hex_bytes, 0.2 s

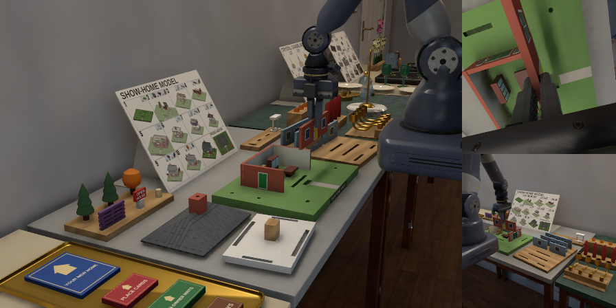R 222 343 1344, 1 100 0, 87 0 -49, 7. Base. Camera 509, 0 30 95, 100 1 0

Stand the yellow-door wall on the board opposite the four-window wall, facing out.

58E8128E680F7FF7E2FFF800800800
